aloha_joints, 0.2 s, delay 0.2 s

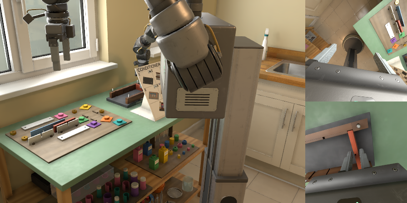R joints 61 82 -120 41 -40 37 -72, 204 -855 59, 0 -1 -100, -65 -76 0, 21. L joints 150 -3 -135 104 -29 49 -161, 456 35 451, 0 0 -100, 0 -100 0, 110. Torso joints 869. Base. Camera 195 936 693, -3 -92 -38, -100 2 2
[2.623, -0.051, -2.348, 1.811, -0.512, 0.852, -2.803, 1.00, 1.068, 1.431, -2.100, 0.712, -0.698, 0.641, -1.252, 0.19, 0.869, 0.000, 0.000, 0.000]

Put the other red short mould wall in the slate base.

[2.623, -0.051, -2.348, 1.811, -0.511, 0.852, -2.803, 1.00, 1.308, 1.534, -2.005, 0.910, -0.980, 0.398, -1.271, 0.14, 0.869, 0.000, 0.000, 0.000]
